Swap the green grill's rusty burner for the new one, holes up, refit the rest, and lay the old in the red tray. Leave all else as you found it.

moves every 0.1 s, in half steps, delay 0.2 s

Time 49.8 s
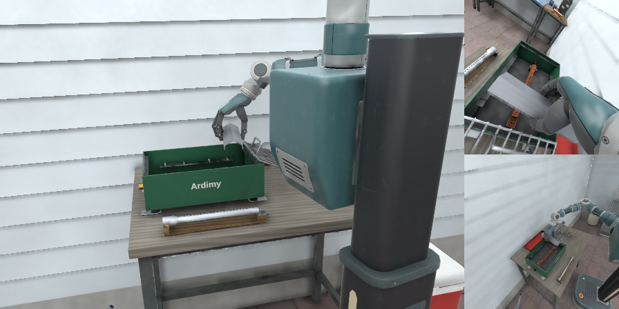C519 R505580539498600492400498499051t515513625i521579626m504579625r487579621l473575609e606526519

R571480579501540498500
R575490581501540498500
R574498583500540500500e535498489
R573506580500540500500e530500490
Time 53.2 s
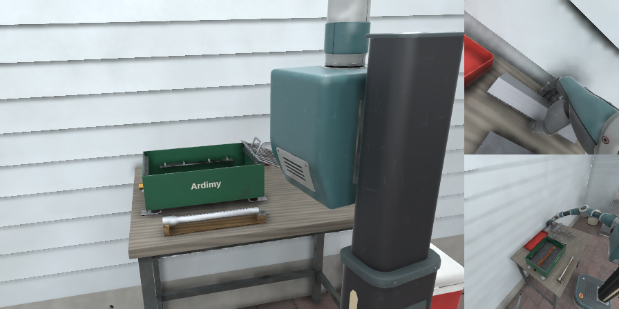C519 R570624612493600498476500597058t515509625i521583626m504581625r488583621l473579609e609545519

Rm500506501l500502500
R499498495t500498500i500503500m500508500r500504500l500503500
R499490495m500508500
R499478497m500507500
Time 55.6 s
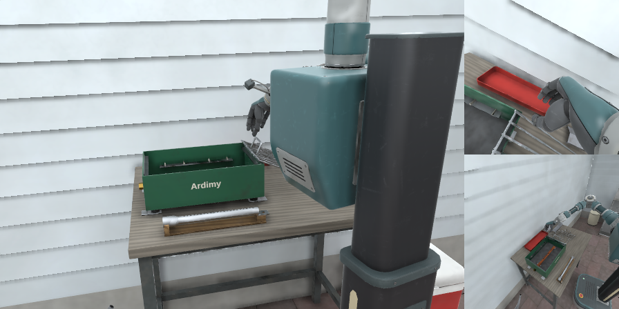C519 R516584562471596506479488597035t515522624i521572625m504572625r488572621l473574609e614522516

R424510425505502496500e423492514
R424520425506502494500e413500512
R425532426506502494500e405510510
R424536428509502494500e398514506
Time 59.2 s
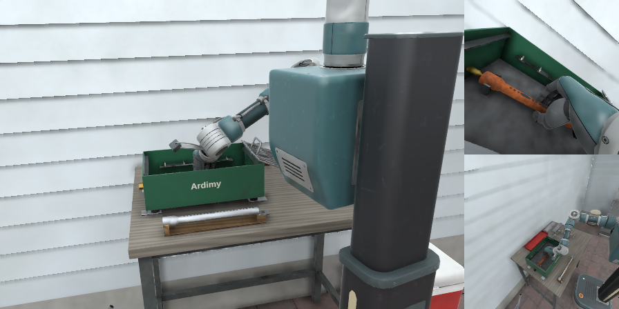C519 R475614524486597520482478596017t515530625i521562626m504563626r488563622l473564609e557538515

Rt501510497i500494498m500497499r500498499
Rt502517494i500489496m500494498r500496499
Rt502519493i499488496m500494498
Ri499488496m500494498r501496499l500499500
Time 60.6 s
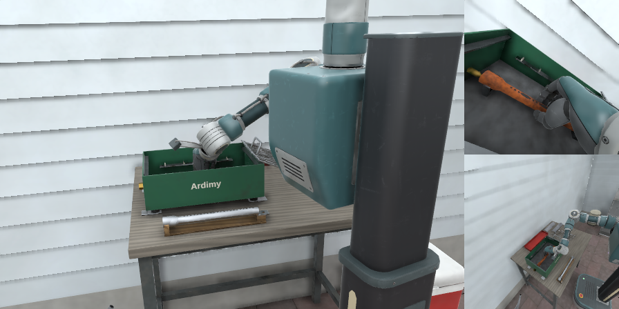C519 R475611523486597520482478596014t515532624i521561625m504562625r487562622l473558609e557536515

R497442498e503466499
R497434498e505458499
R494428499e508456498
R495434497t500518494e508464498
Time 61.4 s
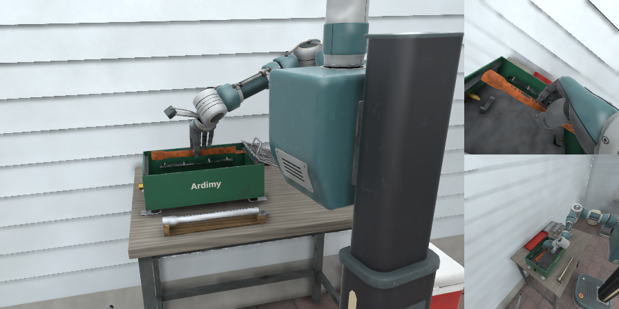C519 R473588523486597520482478596014t516532624i521561626m504561625r487561621l473558609e560523515

hold
hold
R503490511
R508480526498500499500
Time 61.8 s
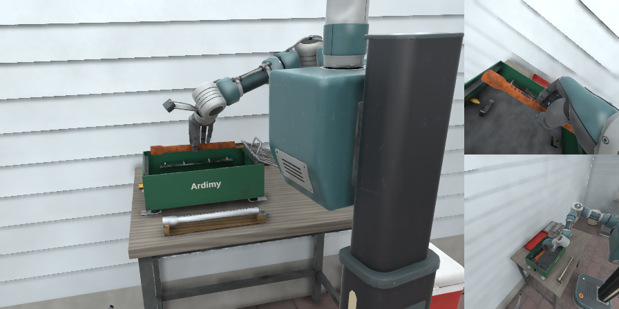C519 R473586523486597520482478596014t516532624i521561626m504561625r487561621l473558609e560522514

R516468547496498500500
R522468563494498499500
R527474582494498499500t499518494e553492513
R529484590494498499500e547498512
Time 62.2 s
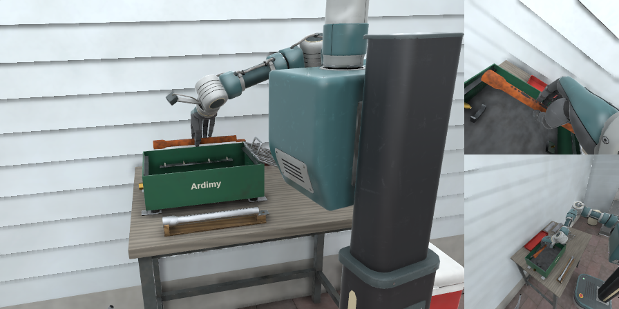C519 R476581532486598517481480596014t516532624i521561626m504561625r487561621l473558609e566520516

R530500593494498499500e544512513
R531518591494498499500e538520511
R529534590494498499500
R528544588494498499500
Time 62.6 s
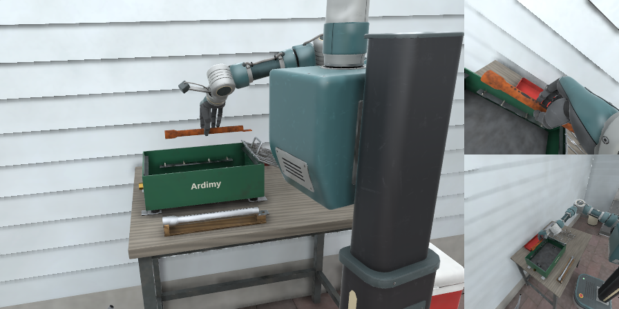C519 R482581551487598512479486597014t515532624i521561626m504561625r487561621l473558609e575521518

R527554582494496499500
R526560579494496499500
R526564577493498500500
R524566576493498500500e489548503
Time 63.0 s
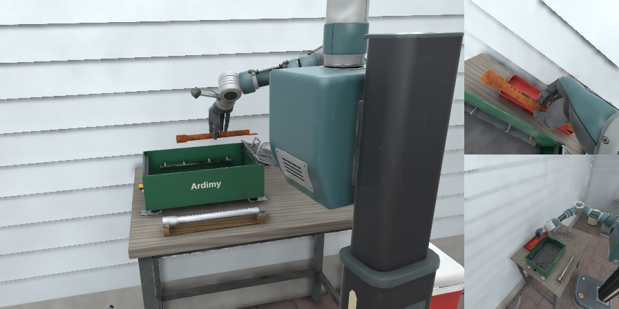C519 R488592568489599507477491597014t515532624i521561626m504561625r487561621l473558609e579529520

R523566573494498499500e478548501
R520566566495498497500e470548496
R517566553496498500500
R513560541497498501500
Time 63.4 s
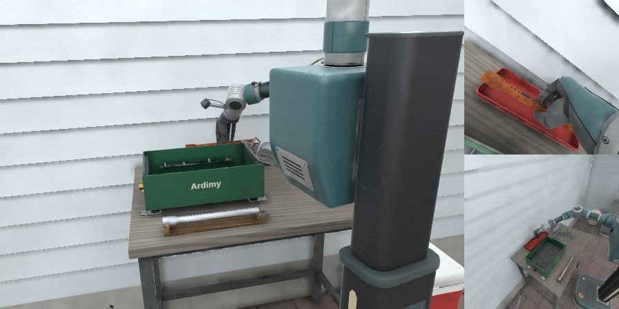C519 R493606584490599501476497597014t515532624i521561626m504561625r487561621l473558609e576539520

R509554524
R503546511
R500536500
R500528496
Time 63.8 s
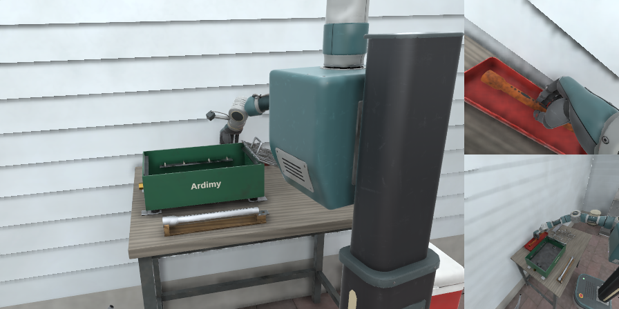C519 R495618591490599499475498597014t515532624i521561626m504561625r487561621l473558609e571548519

R499516497
R499510497
hold
hold
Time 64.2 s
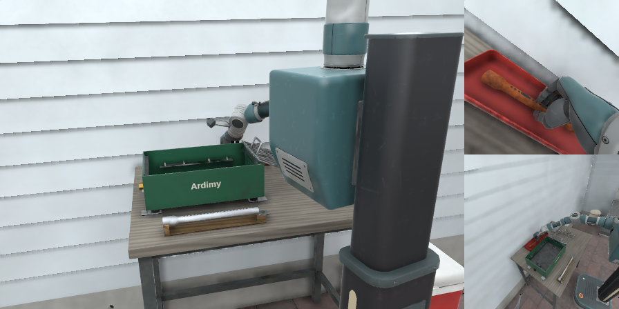C519 R495622591490599499475498597014t515532624i521561626m504561625r487561621l473558609e570551518

Rt499514496i500491497m501496499
Rt499505499i500497499m500499500r500499500
R500498496t500499500i500501500m500501500r500501500
Rt500499500i500502500m500502500r500502500l500502500
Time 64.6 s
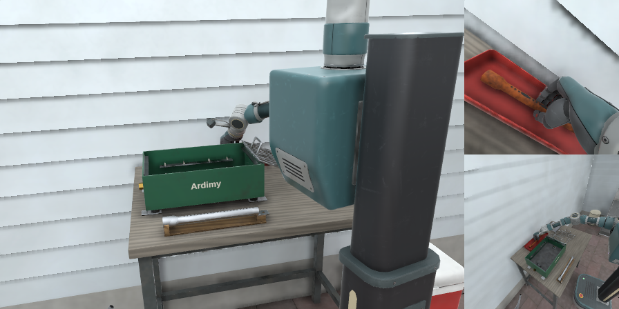C519 R495622591490599499475498597015t515531624i521561625m504562625r487561621l473558609e570551518

Rt500499500i500502500m500502500r500503500l500503500
Rt500498500i500502500m500503500r500503500l500504500
Rt500496500i500505500m500504500r500505500l500506500
Rt500496500l500508500
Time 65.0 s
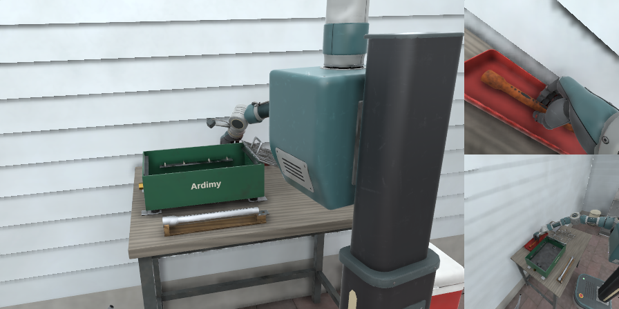C519 R495622590490599499475498597020t515529624i521564626m504564625r487564621l473561609e570551518

Ri500503500l500507500
Rm500501500
R499496497t500498500i500502500m500502500r500502500l500504500
R499488497t500496500i500504500m500505500r500504500l500505501
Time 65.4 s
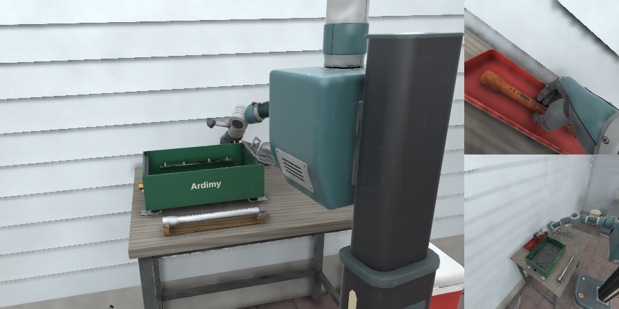C519 R495622590490599499475498597027t515526624i521568626m504567625r487568621l473569609e570551518

R500476496m500504500
R501458494e506472506
R501446491499500502500
R498434480498500508500
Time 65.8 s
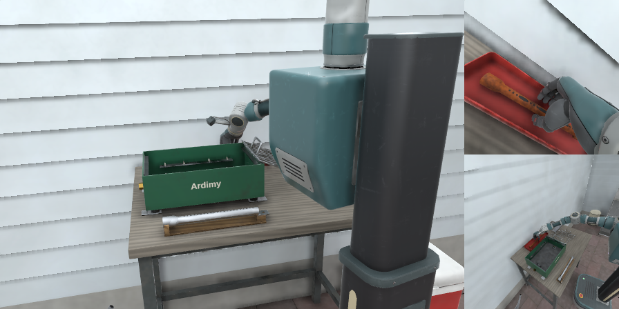C519 R496618590490599499475498597034t515522624i521572626m504572625r487572621l473574610e572548519

R499432464495498516500
R500428446493498524500
R502426431491498530500
R501426418490498531500e583474502
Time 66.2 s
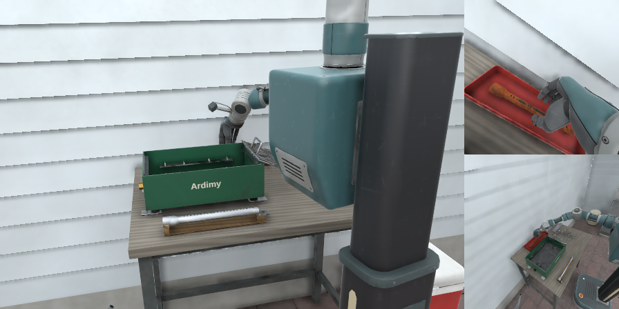C519 R495605584480598497474498597035t515522624i521572626m504572625r487572621l473574610e582540521

R498430412490498531500e579476497
R495440405492498528500e566486496
R496452399493498524500e558492493
R496468392494500522500
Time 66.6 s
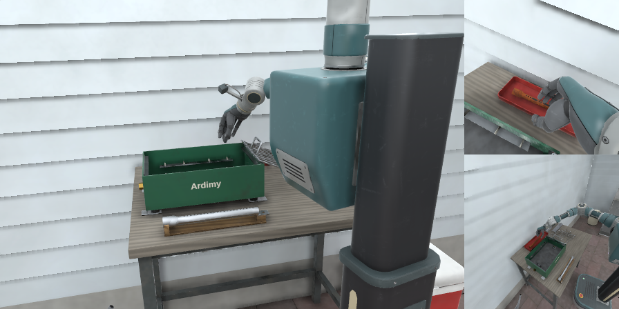C519 R494590567459591491474497596035t515522624i521572626m504572625r487572621l473574610e598535521

R494484386494500517500
R493490385496502514500
R492498383499502509500e510514499
R492500383501502505500e496510502
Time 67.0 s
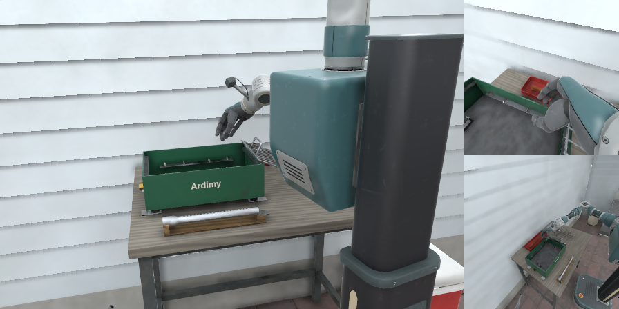C519 R493585545448585489475497597035t515522624i521572626m504572625r487572621l473574610e607537520

R492502383504502500500
R490504382505504496500
R490502382507504493500e439502507
R490500382509506489500e418490508
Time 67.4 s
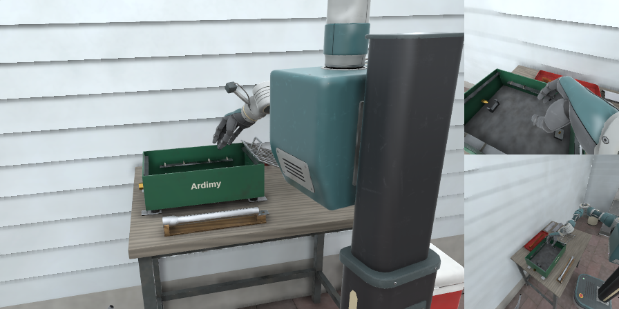C519 R492586521446584492477494597035t515522624i521572626m504572625r487572621l473574610e603540520

R490502382510506483500
R489510383513506480500
R489520388515506476500e363500487
R488538397517506473500e353508471
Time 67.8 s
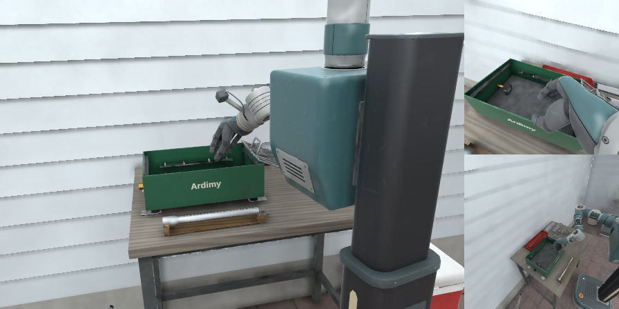C519 R490587498455589501481489598035t515522624i521572626m504572625r487572621l473574610e583538521

R489554407516506470500e356518456
R490564421516506470500
R493564435517506473500e398550449
R495554450514506478500
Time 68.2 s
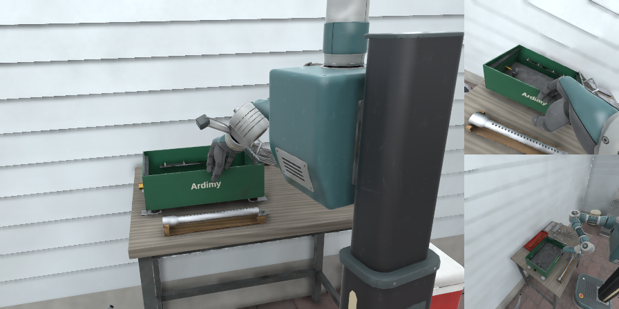C519 R488597480473595513482482597035t515522624i521572626m504572625r487572621l473574610e554542513

R496538465510504483500e447524468
R497518482e470504480
R500508493e490496494
hold
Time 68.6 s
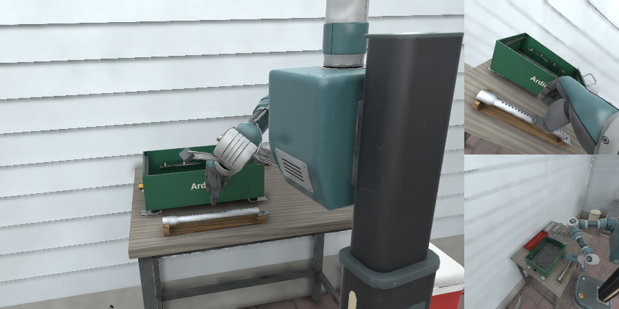C519 R488605473485597521483477596035t515522624i521572626m504572625r487572621l473574610e541548506

hold
R500506500
R500516500e506518501
R500528500e511536502
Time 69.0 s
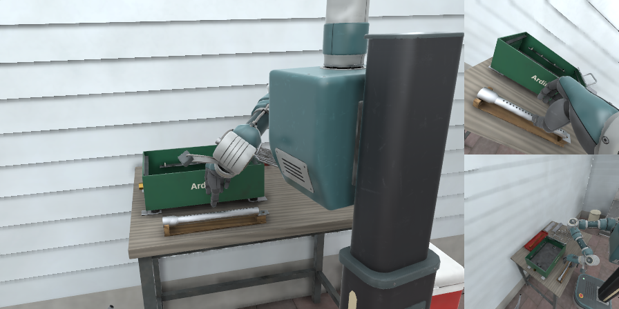C519 R488606473485597521483477596035t515522624i521572626m504572625r487572621l473574610e541548506

R501536498e509546496
R499540497e510550495
R499540497e514550497
R500536500e514542497
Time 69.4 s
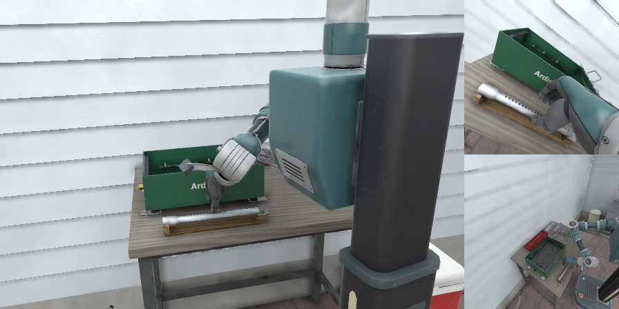C519 R488613473486597520483477596035t515522624i521572626m504572625r487572621l473574610e543556505

R500528500e513532498
R501518498e509524496
R499512497e508520498
Re504510500
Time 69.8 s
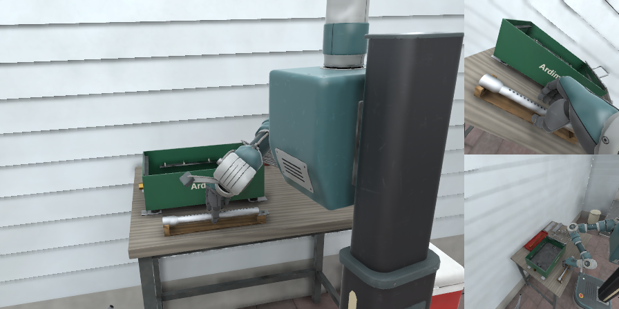C519 R488619473486597520483477596035t515522624i521572626m504572625r487572621l473574610e545563504

hold
hold
Rt500504500i500496500m500497500r500498500l500499500
R501500498t500506500i500494500m500495500r500495500l500497500
Ri500494500m500495500
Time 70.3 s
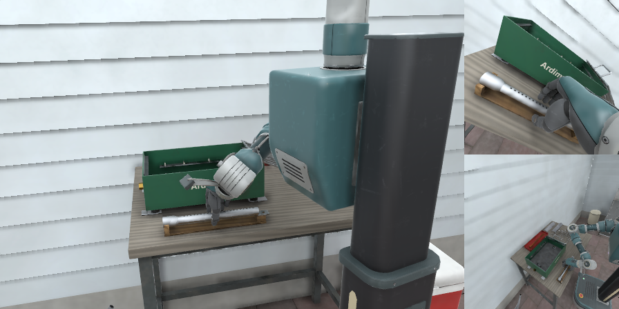C519 R488620473486597520483477596035t515522624i521572626m504572625r487572621l473574610e546565504

Rt500504500i500494500m500495500r500495500l499497500
Rt500504500i500494500m500495500r500495500l499496500
Rt500504500i500494500m500495500r500495500l500495500
Rt500504500i500494500m500494500r500495500l500494500
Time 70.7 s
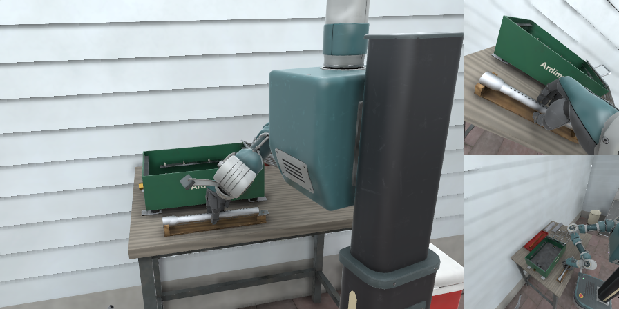C519 R488620473485597520483477596022t515528624i521564626m504565626r487566621l472571610e546565504

Rt500499500i500499500m500494500r500495500l500494500
Rt500503499i500496499m500499499r501493500l500492499
Rt501512496i500493497m500499498l500492499
Rt502521494i500490497m500498498r501498499
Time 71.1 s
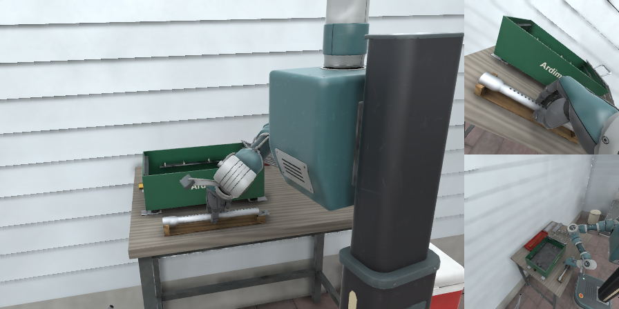C519 R488619473485597521483477596017t515528625i521561626m504560626r487560622l472564610e546565504

Rt502523492i499490496m500496498r500497499l500497500
Rt502522493
Rt502520493i499489496r500497499
Rr501496498
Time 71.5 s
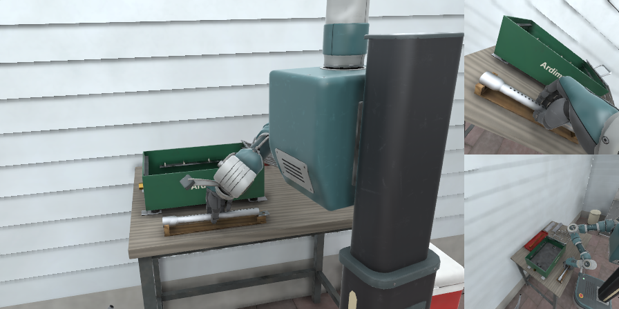C519 R488620473486597520482477596014t515531624i521560626m504560625r487560622l472557609e546565504

hold
hold
R501492498e499492502
R501484498e495480504
R499474497e490466505
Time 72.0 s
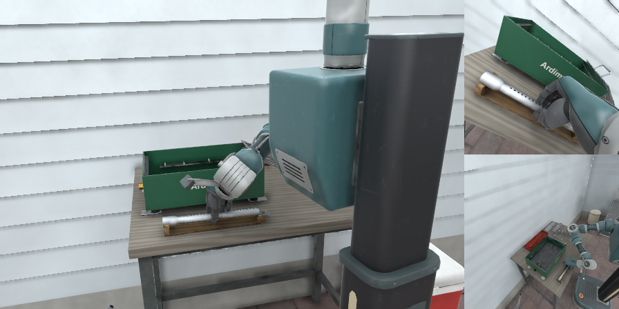C519 R488619473486597520482477596014t515531624i521560625m504560625r488560622l472557609e546564504

R499466497e487456506
R499458497e489452507
R501458498t501519494r500498499e491452506
R501464498e492460502
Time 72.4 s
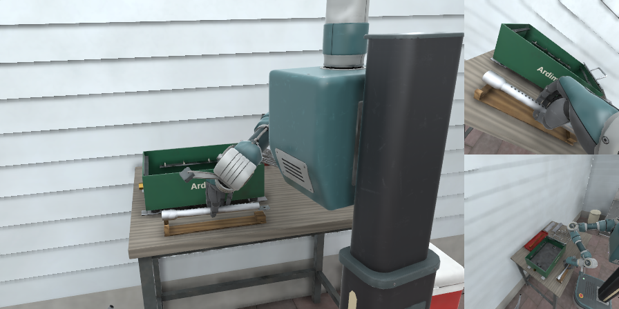C519 R488613473485597520483477596014t516531624i521560626m504560625r488559621l472557609e543556505

R501472498e497468505
R499482497e497484501
Re501492503
hold
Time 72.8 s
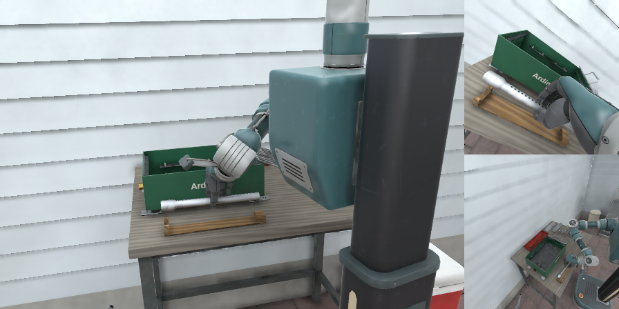C519 R488607473485597520483477596014t516531624i521560626m504560625r488559621l472557609e542550506

hold
hold
R496486510
R494470522t500519494m501496499e523496516
R488448539500498500500e538494526
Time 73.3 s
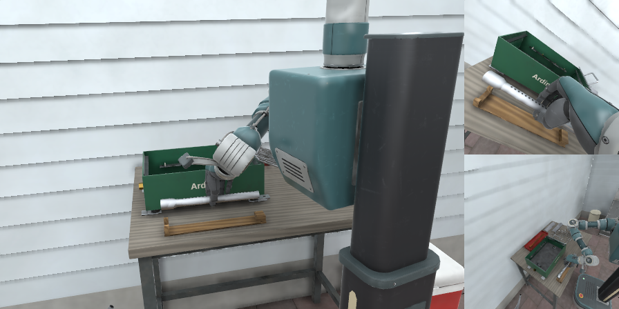C519 R488606474485597520482477596014t516531624i521560626m504560625r488559621l472557609e542549506

R485436552499496502500
R480428567499496502500
R477430575499496502500
R474442585502494501500
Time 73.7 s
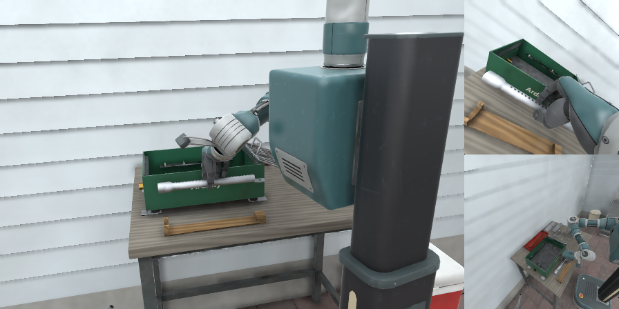C519 R485594484485597519481478596014t516531624i521560626m504560625r488559621l472557609e550545512

R471458593502494501500e551462524
R469476601501496503500e547476519
R468490602501496503500e542488516
R469506596501496503500e535502512
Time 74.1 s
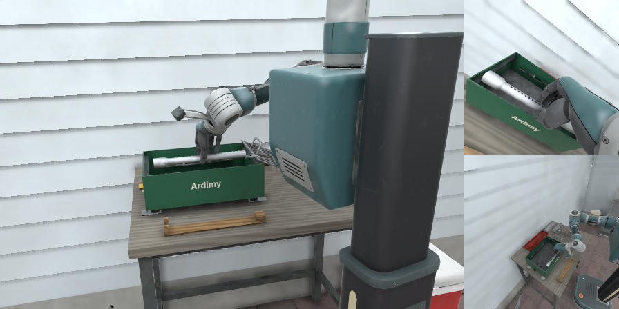C519 R479585503483597519477478595014t516531624i521560626m504560625r488559621l472557609e560537516

R473518587499496502500e524508507
R479536565
R487550541502498501500
R494566517
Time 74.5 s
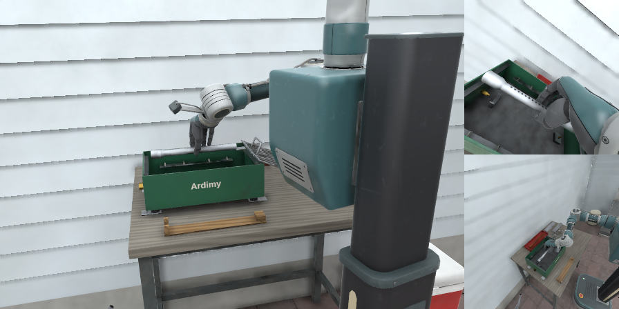C519 R474588521482597518475478594014t516531624i521560626m504560625r488559621l472557609e566538518

R500570504e501538498
R504564498e499532497
R507552497e499526497
R508536498
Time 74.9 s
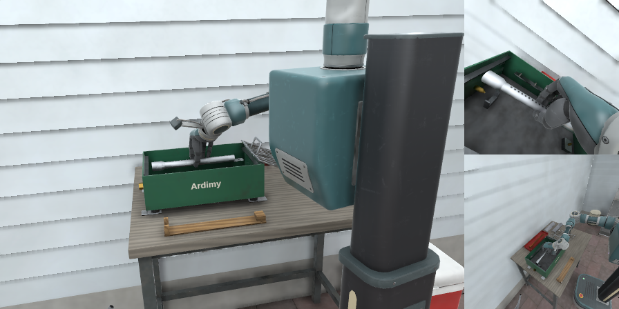C519 R473602524482597518475477594014t516531624i521560626m504560625r488559621l472557609e566546518

R505522499t499519493
R504508498
hold
R499498497
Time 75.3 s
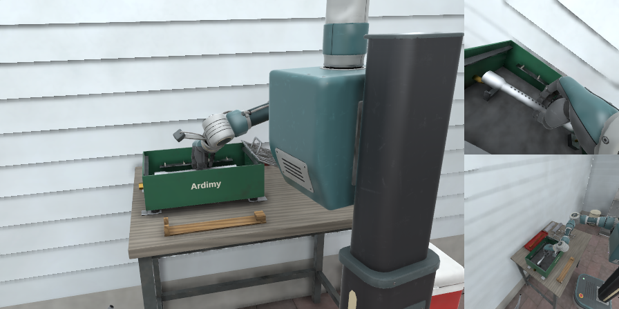C519 R474607524482597518475477594014t515531624i521560626m504560625r488560621l472557609e566549517

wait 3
R499502497
R501504498500502500500
R501508498
R502512497501502498500
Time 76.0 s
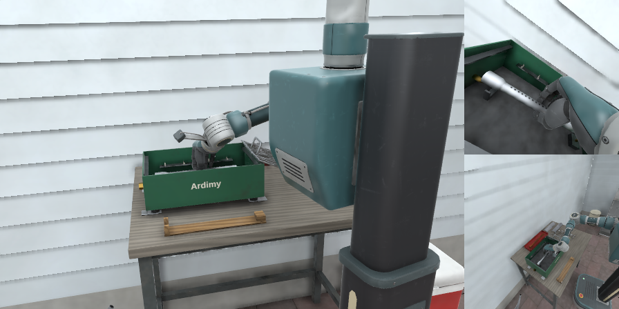C519 R474608524482597518475477594014t515531624i521560626m504560625r488560621l472557609e566549517

R502518497
R499520497
R498518499500502500500
R499514497
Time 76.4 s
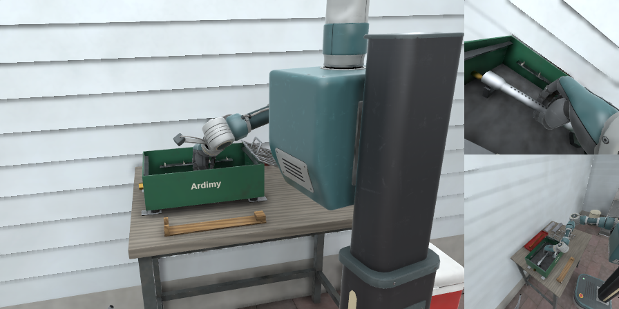C519 R475611524483597519476477594014t515531624i521560626m504560625r488560621l472557609e566551517

R501510498
R501508498
hold
hold
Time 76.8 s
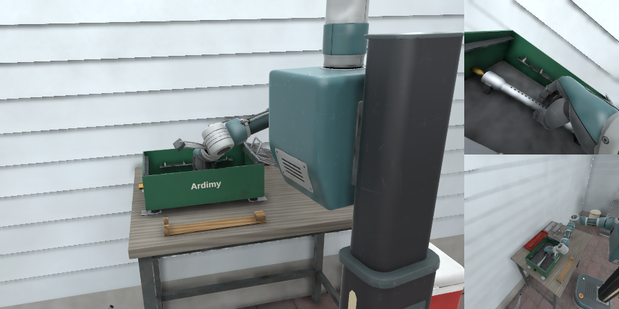C519 R475614524483597519477477595014t515531624i521560626m504560625r487560621l472557609e565553517

Rt500510497i500494498m500498499r500499500
R499500497t500499500i500499500m500499500r500499500
Ri500501500m500501500r500501500l500501500
Rt500499500i500502500m500502500r500502500l500502500
